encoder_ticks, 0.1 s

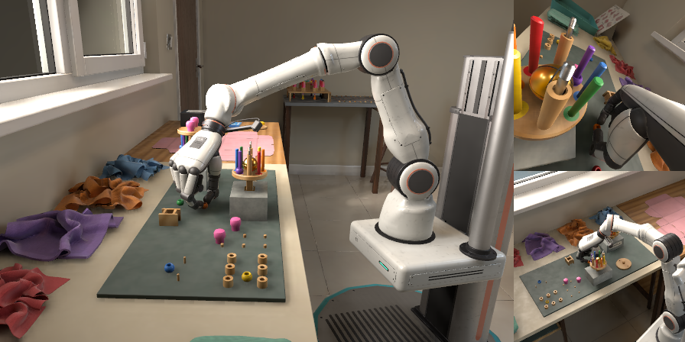R joints 14 17 96 23 62 -96, 657 -16 14, 0 0 -100, 71 70 0, 1, tips 24 49 155, 26 81 157, 9 62 95, -14 57 85, -30 57 77. Torso joints 244. Base. Camera 745 937 410, -23 -93 -30, -97 23 1
2202,2239,3145,2311,2751,961,1,24,49,155,26,81,157,9,62,95,-14,57,85,-30,57,77,244,0,0,2048

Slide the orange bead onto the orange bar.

2202,2223,3120,2282,2788,980,0,25,53,153,26,78,155,9,62,92,-14,59,83,-30,58,75,244,0,0,2048
